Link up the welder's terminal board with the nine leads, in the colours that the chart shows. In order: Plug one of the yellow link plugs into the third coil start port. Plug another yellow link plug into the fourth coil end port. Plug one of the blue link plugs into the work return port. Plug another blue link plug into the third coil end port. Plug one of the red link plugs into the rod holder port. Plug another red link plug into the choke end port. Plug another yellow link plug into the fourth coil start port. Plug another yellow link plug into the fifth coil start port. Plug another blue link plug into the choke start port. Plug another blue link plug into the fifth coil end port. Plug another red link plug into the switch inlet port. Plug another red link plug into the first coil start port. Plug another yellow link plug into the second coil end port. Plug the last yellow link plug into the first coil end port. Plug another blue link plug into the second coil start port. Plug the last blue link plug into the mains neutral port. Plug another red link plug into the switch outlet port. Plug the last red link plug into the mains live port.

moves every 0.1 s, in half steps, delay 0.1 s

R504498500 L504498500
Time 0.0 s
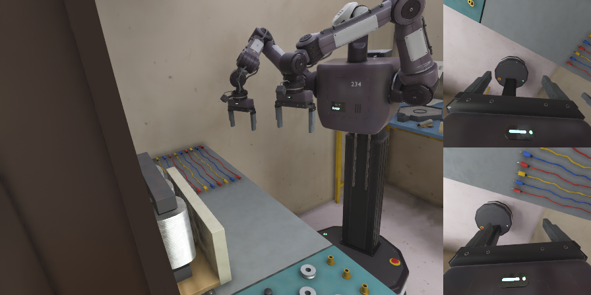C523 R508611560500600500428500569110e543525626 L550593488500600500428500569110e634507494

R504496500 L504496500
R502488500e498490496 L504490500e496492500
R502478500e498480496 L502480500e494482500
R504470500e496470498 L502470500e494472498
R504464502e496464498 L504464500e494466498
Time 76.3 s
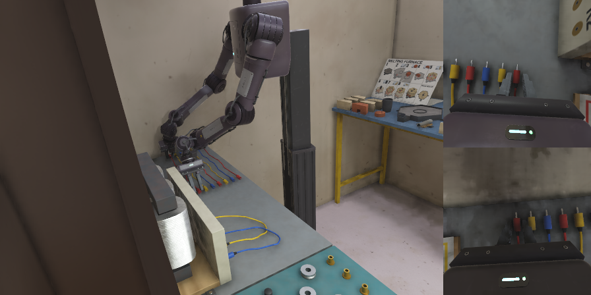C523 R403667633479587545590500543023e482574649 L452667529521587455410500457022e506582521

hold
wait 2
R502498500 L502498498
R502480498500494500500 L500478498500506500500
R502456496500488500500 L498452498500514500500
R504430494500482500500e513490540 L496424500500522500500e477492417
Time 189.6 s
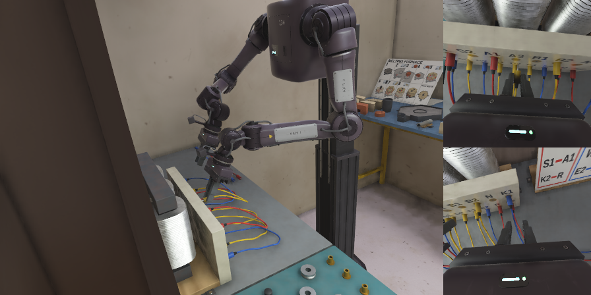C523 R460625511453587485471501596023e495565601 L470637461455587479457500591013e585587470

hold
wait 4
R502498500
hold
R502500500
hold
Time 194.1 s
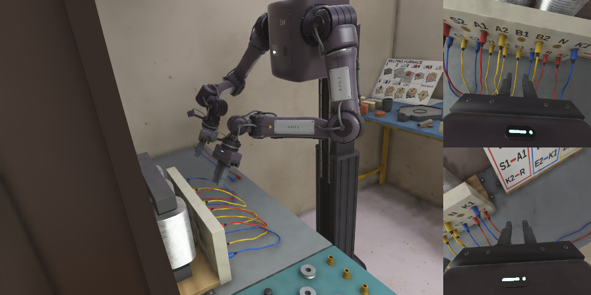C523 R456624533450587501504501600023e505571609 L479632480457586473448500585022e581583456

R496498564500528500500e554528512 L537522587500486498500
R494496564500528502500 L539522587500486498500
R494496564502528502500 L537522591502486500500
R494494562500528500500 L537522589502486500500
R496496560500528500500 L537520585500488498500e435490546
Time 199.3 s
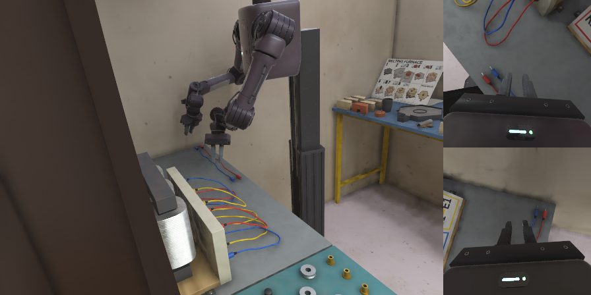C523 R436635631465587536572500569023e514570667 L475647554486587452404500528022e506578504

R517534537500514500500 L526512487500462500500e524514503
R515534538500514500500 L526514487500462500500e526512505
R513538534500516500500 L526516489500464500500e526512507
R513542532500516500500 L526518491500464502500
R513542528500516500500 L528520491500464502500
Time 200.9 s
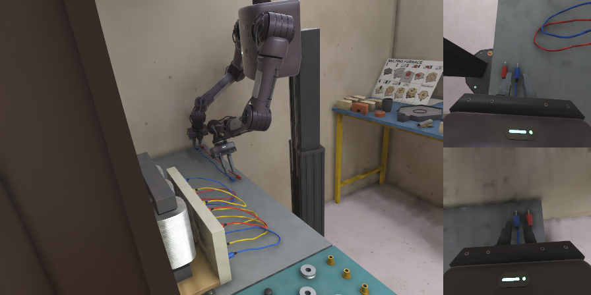C523 R442659648479587545591500542023e513566671 L489659549521587455409500458022e521585508

R500508502 L504510494
R496520506 L506522488500498502500
R496526508 L506530486
R498528506 L504530488
R498522504 L504524492
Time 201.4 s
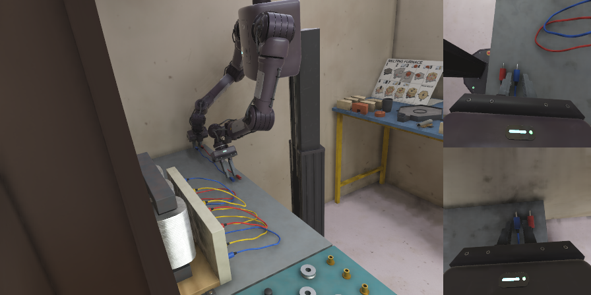C523 R441664650479587545591500542023e511566670 L489664547521587455410500457022e524585509

R500514502 L504516496
R502508500e488498496 L502508498
R502502500
L504504498
hold
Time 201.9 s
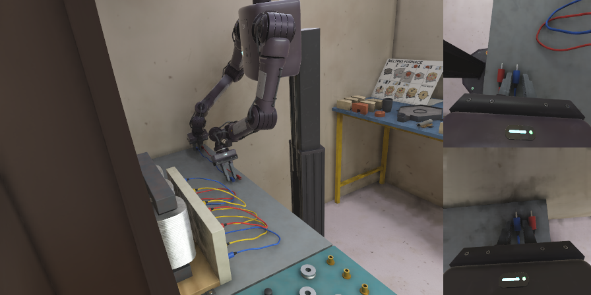C523 R441667651479587545591500542023e508566669 L489667546521587455410500457022e526586512

hold
Re506508496
Re522516491
Re532522487
R502500500e533522483
Re533522481
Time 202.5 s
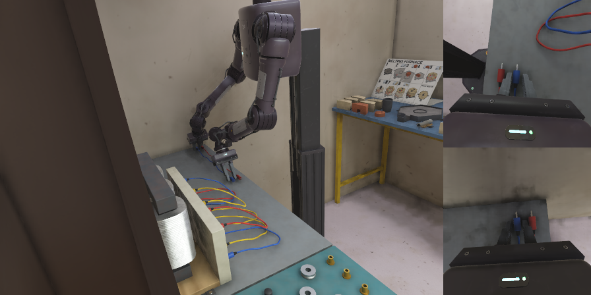C523 R441667651479587545591500542023e513568668 L489667546521587455410500457022e526586512

Re531522479
Re529522477
Re527522475
hold
Re506506490
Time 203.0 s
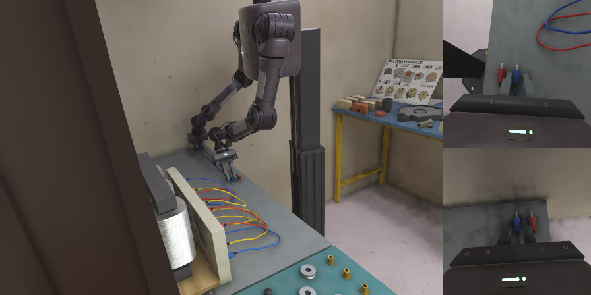C523 R441667651479587545591500543023e522574662 L489667546521587455410500457022e526586512

hold
hold
hold
R502500498500500500477 L504504498500500500478
hold
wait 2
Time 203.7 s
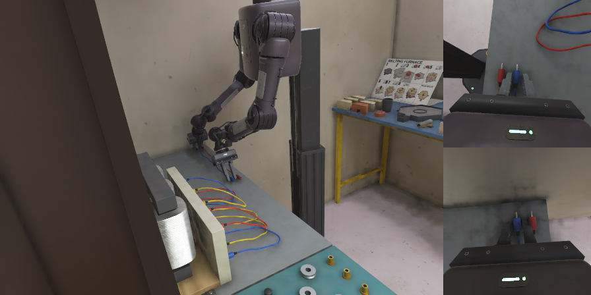C523 R441667651479587545591500542023e523575661 L489667546522586455410500457022e526586512

hold
hold
R498492496500496500500 L498494496500504502500
R490474492500492500500 L490476494500508502500
R482448487502486500500 L480450491500514500500
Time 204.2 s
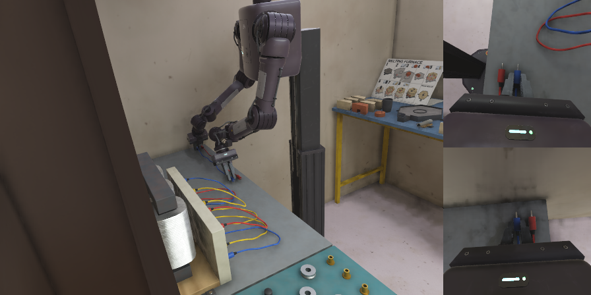C523 R440666651478587545590500544013e523574662 L489666546520587454409499458013e525586511

R475426481502480500500 L472428489500520500500
R475416471500476500500 L469420483500524498500e458482441
R479418459500474500500 L469420477500526498500e486490438
R486428442500474500500 L469428469500528500500e510494440
R498442424500476500500 L473442459500532500500e512492446
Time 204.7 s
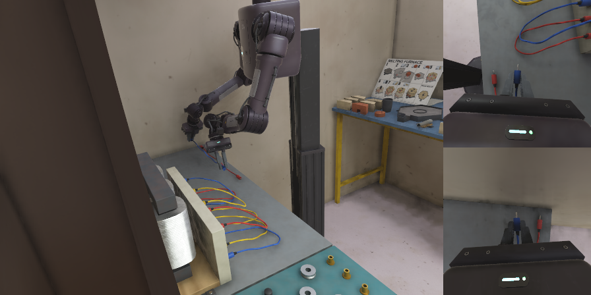C523 R434648644470587540580500561013e525572666 L481648543511587452403500477013e517582496

R507458408500476500500 L474456451500532500500e506488446
R513468404500478500500 L476466445498532500500e504484444
R515474403500480500500 L478472443498532500500e506480444
R517474401500482500500 L478474443500532500500
R517474401500482500500 L478474445500532500500
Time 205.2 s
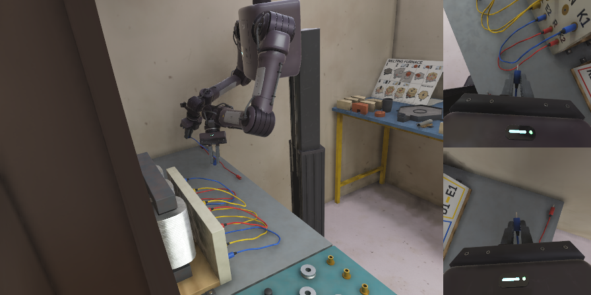C523 R435636619462587533564500577013e518571665 L474636529496586450400500508013e520578480

R517474401500480500500 L480474445500532500500
R517474401500480500500 L480472445500532500500
R519474399498480500500 L480472443500534500500
R517476407498482500500 L482476447500530502500
R516480421500484500500 L485478454498526502500
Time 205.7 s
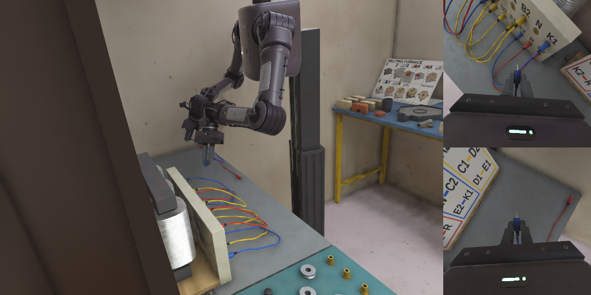C523 R440629592456586525549500587013e506574658 L467628514481587454408500539013e526571464

R512484440500488500500 L489482466498520500500
R509488460498492500500 L491488480500514500500
R505494480498494498500 L496494490500508500500
R504498494
R502500500500500500500
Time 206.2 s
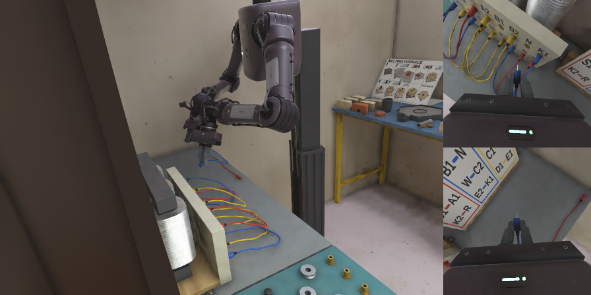C523 R442625577454587520539500592013e501576650 L464625505473587458416500555013e533568458

hold
hold
hold
hold
R502500504
L502500504
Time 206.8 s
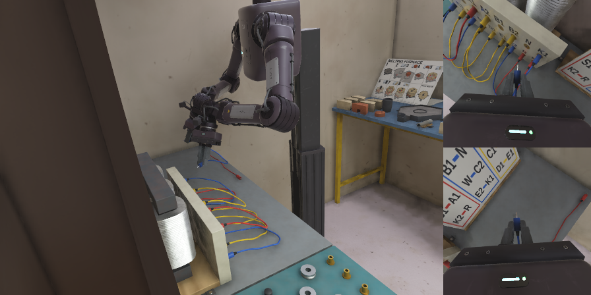C523 R442625577454587520539500592013e501576650 L464625505473587458416500554013e533568458

hold
hold
hold
B497502503
B488508513
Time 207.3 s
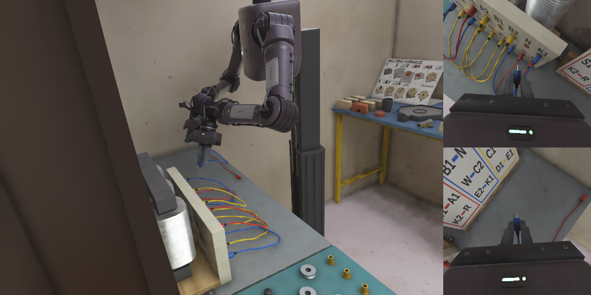C523 R442625577454587520539500592013e501576650 L464625505473587458416500554013e533568458

B475517525
R512494496 B465523535
B461525538
B466523534
B477516523
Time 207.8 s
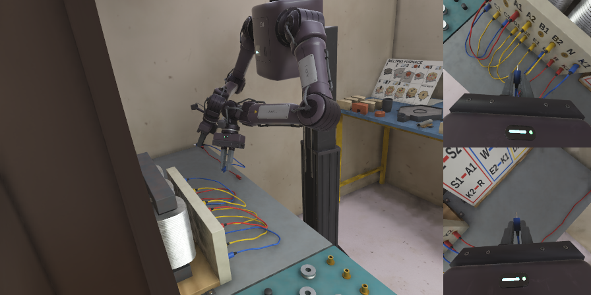C523 R460625556452587515529500596013e508576638 L490625487477587456410499545013e560567449

hold
hold
hold
hold
hold
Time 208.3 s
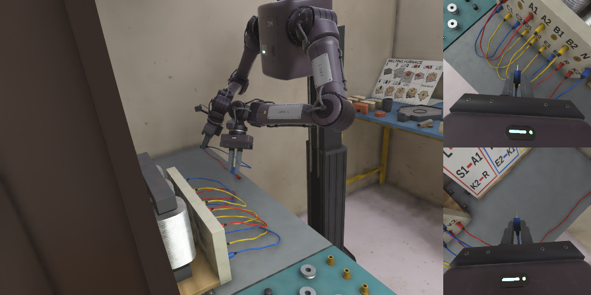C523 R462626554453587513526500596013e512576633 L493625486479587454409501542013e569568447

hold
hold
hold
hold
hold
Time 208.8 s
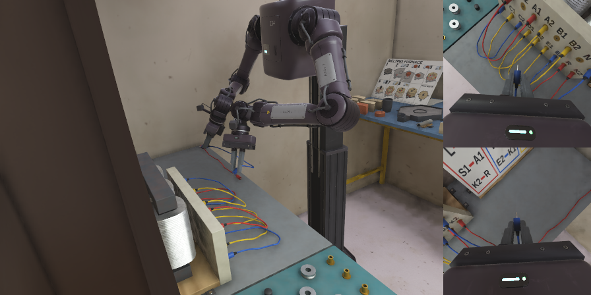C523 R464625552452587513526500597013e511576633 L496625484479587455409500542013e570568447

hold
hold
R503498482500494500500 L502498492500504500500
R497500458500486500500 L497498482500510500500
R492504438500478500500 L491500472500516500500
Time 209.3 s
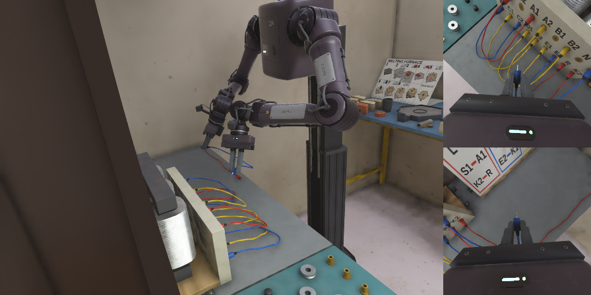C523 R463625550452587512523500597013e511576632 L495625483478587455410500544013e571568447

R492504422500472500500 L489502466500518500500
R491504412500468500500 L489502462500520500500
R491504410498468500500 L487500462500522502500
R493504412498468500500 L487498464500522502500
R493504412498468500500 L489498464498522500500
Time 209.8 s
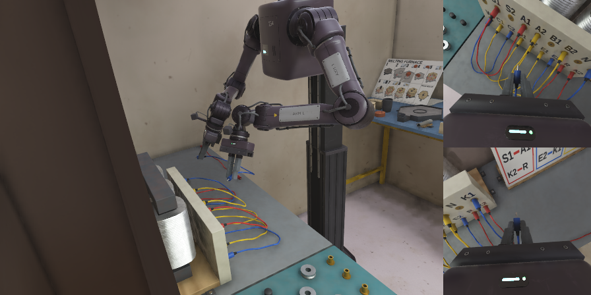C523 R460627527451587498495499600013e506578618 L491625473470587461420499560013e583569449

R491504412498468500500 L487498464498522500500
R491506412498468500500 L487500462498522502500
R491508412498468500500 L487500462498522502500
R489510418498470500500 L489498464500520500500
R486524438498478500500e480480449 L491498468500516500500
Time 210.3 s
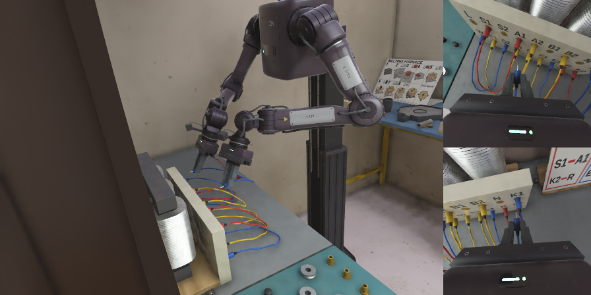C523 R458630501453587483465500594013e502576600 L487626462462587468435500576013e597575464

R485536464500488500500 L493498476498514500500
R485534484500494500500 L495498484498510500500
R492524496 L498498490500506500500
R496510502 L500498496500504500500
R500502502
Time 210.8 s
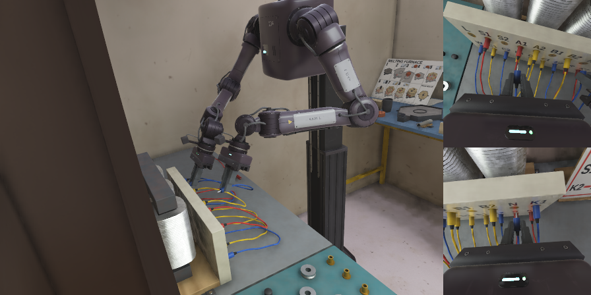C523 R454638493455587479457500590013e499573591 L485626456459587472444500583013e599580477

R502500502
hold
hold
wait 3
R502498504
hold
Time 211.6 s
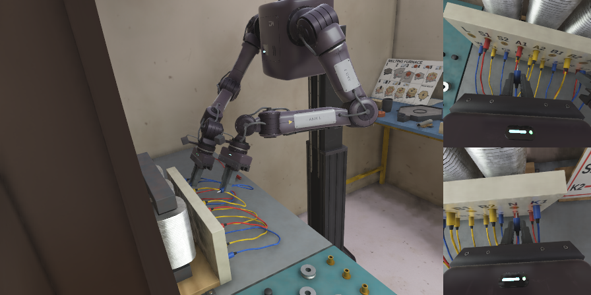C523 R454638493455587479457500590013e499572591 L485626456459587472444500583013e599580478

hold
R500496500
R496494496498500502500
R492494494
R490496496
R488498496
R486498494
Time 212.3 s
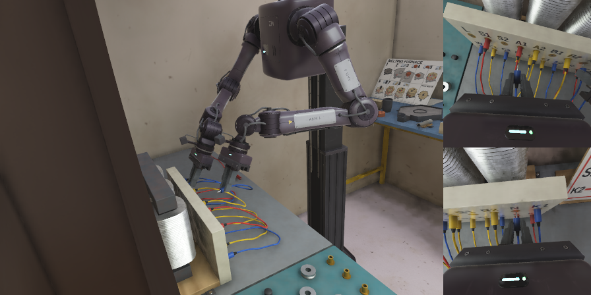C523 R452637492454586478457500590013e498572590 L485626456459587472444500583013e599580478

R478496493
R470492491
R472492491 L500498502
R474492493
hold
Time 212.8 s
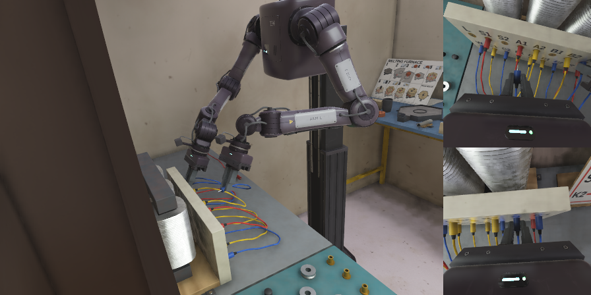C523 R449637490456587479456500590013e498570585 L486625456459586472444500583013e598580478

R482492495
R492496500
R504498506
R508498508
hold
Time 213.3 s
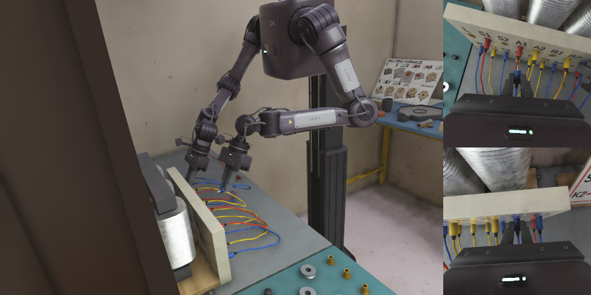C523 R449637490455587478457500590013e498571586 L485626456459587472444500583013e598580478

R506498508
hold
hold
R506498508502500498510
R506498508502500498509
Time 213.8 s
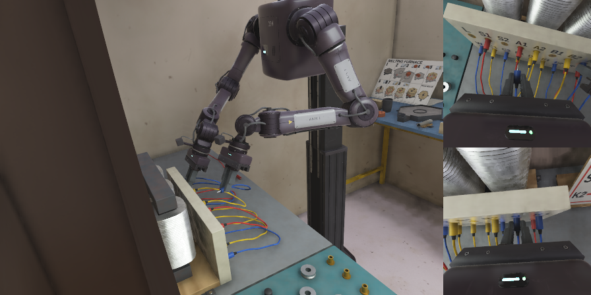C523 R449637490454586478457500590013e498571588 L485626456459587472444500583013e599580478

hold
hold
R504494504 L498498504
R510482506 L490500508500502500500
R518466513500502500500 L485502516500504500500
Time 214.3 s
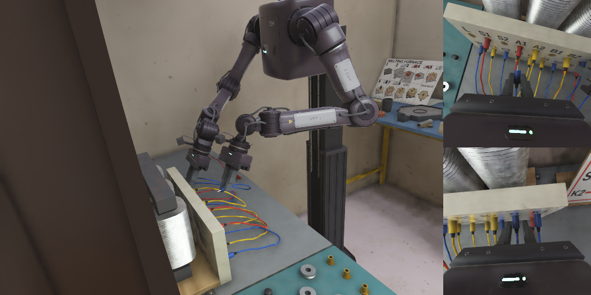C523 R450637491455587478457500590022e498571588 L485625457459587472444500583013e598580478

R523454535500506500500 L477504529500508500500
R522452557500510500500 L471504535500508500500
R507466580498516500500 L467504539500508500500
R489484594500522500500 L463504539500510500500
R481496599500524500500 L463506539500510500500
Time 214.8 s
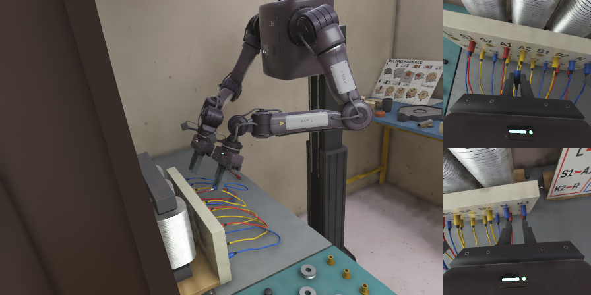C523 R454627502453586481464501593022e501576600 L478627463457587474449500586013e592581475

R481498599500524500500 L463508535500510502500
R481496599500522500500 L467518527500508502500
R483494597500522502500 L471528521500506500500
R485496585502520502500 L476530513500504500500
R488498568502518500500 L484526505
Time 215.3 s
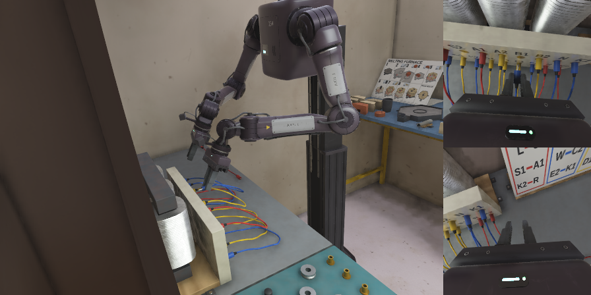C523 R449625529450586492485501599022e506578619 L468632471455587478456501590013e583583473

R492498548500512500500 L492520500
R495498530500508500500 L498512498
R501498516 L500506498
R500498508
hold
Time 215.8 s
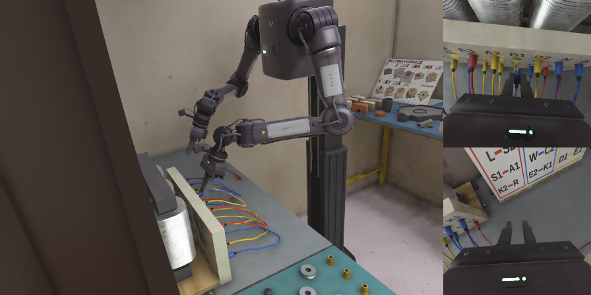C523 R446625541450586497496501600022e510578625 L465637472455587478457500590013e580583473

hold
hold
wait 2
R504498500 L502500500
R504500498
L502498500
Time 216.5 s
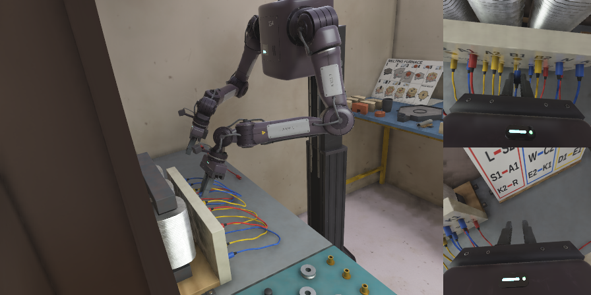C523 R446625541450586497495500600022e510578625 L465637471455587478457500590013e580583473

L502498500
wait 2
L498500498
L494500494502502500500
L490500492
L490500494500500500500
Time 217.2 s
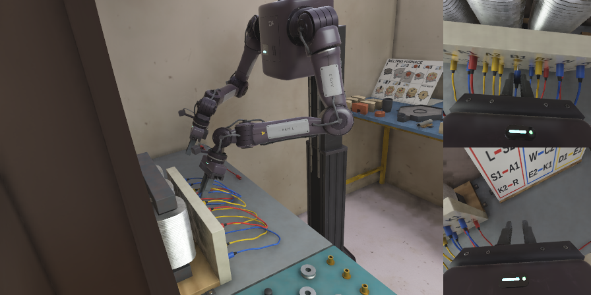C523 R446625541450586497495500600022e509578625 L464637470455587479458500591013e579584474

L488498494
L486498494
L480494491
L472492487
L474490489
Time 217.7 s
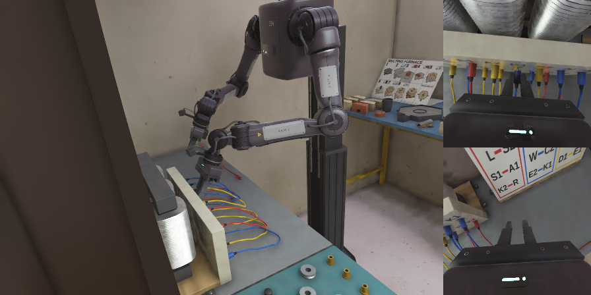C523 R447625541450586497495501600022e509578625 L461638469456587479458500591013e575584475

L476490489
hold
L484490493
L496494498
L506496504
